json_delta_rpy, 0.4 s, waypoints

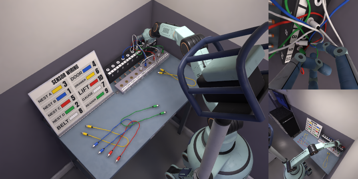R 733 -261 143, 63 -8 -77, 77 -10 63, 26, tips 0 29 103, 15 8 147, -15 9 147. Base. Camera -89 673 1240, 41 -43 -80, -72 -70 0

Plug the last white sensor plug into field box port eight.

{"arm": {"position": {"x": 3.2, "y": -4.7, "z": -17.2}, "rotation": {"roll": 0.6, "pitch": 4.8, "yaw": 25.7}, "thumb": {"thumb_x": 0.0, "thumb_y": -0.1, "thumb_z": 0.1}, "index": {"index_x": 0.1, "index_y": 0.0, "index_z": -0.5}, "middle": {"middle_x": -0.1, "middle_y": 0.0, "middle_z": 0.0}}}
